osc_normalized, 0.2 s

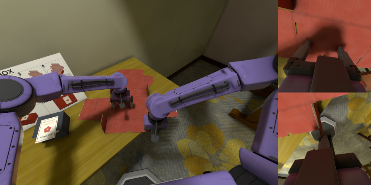R 315 -113 41, -10 2 -99, -13 -99 0, 0. L 517 23 15, 1 0 -100, -13 -99 0, 94. Base. Camera 124 -12 569, 66 -11 -75, -16 -99 0

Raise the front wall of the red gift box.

[0.042, 0.002, 0.009, 0.001, 0.005, 0.007, 1.00, 0.000, 0.000, 0.000, 0.000, 0.000, 0.000, -1.00, 0.000, 0.000, 0.000]
